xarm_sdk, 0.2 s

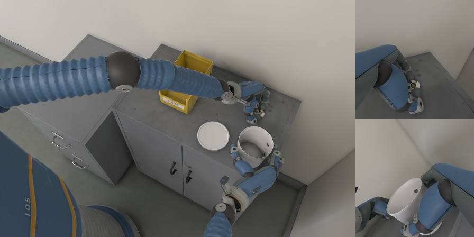R 889 82 80, 26 90 -34, 96 -28 0, 110, tips 29 3 198, 37 139 200, 7 139 199, -22 137 194. L 1010 255 2, 31 -37 -88, -76 -65 0, 17, tips 30 -45 175, 31 -104 177, 11 -70 118, -18 -65 105. Camera 512 -281 1118, 11 48 -87, 96 -26 -3
right.set_servo_cartesian([889.2, 82.0, 79.5, -179.7, -70.0, 73.6])
right.set_gripper_position(609)
right.move_thumb(28.5, 3.0, 198.3)
right.move_index(36.6, 138.6, 199.6)
right.move_middle(7.2, 139.4, 199.3)
right.move_ring(-22.3, 136.5, 193.8)
left.set_servo_cartesian([1010.4, 255.5, 1.6, -179.9, -28.8, -49.8])
left.set_gripper_position(91)
left.move_thumb(30.3, -44.6, 175.1)
left.move_index(31.4, -103.7, 177.4)
left.move_middle(10.8, -70.3, 118.0)
left.move_ring(-18.5, -64.8, 105.1)

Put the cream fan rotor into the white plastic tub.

right.set_servo_cartesian([888.9, 82.1, 79.9, -179.8, -70.0, 73.7])
right.set_gripper_position(529)
right.move_thumb(28.1, 32.6, 198.3)
right.move_index(36.9, 122.9, 198.9)
right.move_middle(7.7, 131.4, 198.3)
right.move_ring(-21.8, 132.9, 193.6)
left.set_servo_cartesian([1008.7, 256.5, -3.3, -180.0, -28.8, -49.7])
left.set_gripper_position(66)
left.move_thumb(29.3, -46.9, 175.0)
left.move_index(31.4, -101.2, 177.4)
left.move_middle(10.8, -69.7, 113.0)
left.move_ring(-18.5, -64.8, 100.1)
